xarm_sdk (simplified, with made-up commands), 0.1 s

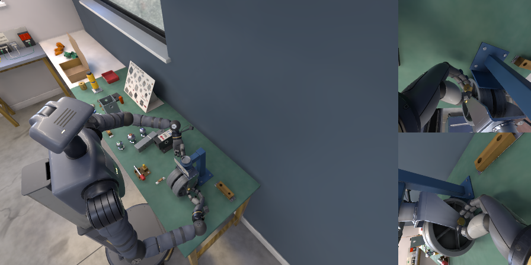R 424 -141 80, -17 98 0, 84 15 -52, 26, tips 15 27 125, 24 68 126, 7 67 126, -10 40 66, -22 39 59. L 481 62 109, -33 -91 -24, -14 -20 97, 12, tips 15 -31 125, 24 -60 126, 6 -58 125, -10 -43 56, -22 -41 51. Base. Camera 235 -603 1178, 32 57 -76, 86 -50 -2
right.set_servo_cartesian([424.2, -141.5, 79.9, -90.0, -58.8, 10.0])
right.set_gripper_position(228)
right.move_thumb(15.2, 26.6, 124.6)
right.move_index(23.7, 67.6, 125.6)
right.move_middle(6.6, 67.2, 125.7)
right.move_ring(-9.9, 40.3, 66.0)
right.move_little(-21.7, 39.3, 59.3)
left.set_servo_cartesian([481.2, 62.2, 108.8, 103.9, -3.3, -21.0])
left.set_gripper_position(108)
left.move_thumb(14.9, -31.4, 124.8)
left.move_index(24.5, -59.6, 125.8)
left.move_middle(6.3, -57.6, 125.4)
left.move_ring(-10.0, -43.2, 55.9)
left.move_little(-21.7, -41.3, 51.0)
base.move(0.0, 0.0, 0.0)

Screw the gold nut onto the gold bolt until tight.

right.set_servo_cartesian([424.1, -141.6, 80.0, -90.0, -58.8, 10.1])
right.set_gripper_position(231)
right.move_thumb(15.3, 26.4, 124.8)
right.move_index(23.2, 67.4, 125.5)
right.move_middle(6.7, 67.1, 125.7)
right.move_ring(-9.9, 40.7, 65.3)
right.move_little(-21.5, 39.2, 59.1)
left.set_servo_cartesian([456.9, 64.3, 102.1, 99.1, 4.1, -12.5])
left.set_gripper_position(4)
left.move_thumb(17.7, -47.2, 120.3)
left.move_index(21.8, -47.4, 121.6)
left.move_middle(6.2, -53.3, 123.7)
left.move_ring(-10.1, -43.5, 55.7)
left.move_little(-21.3, -41.3, 51.0)
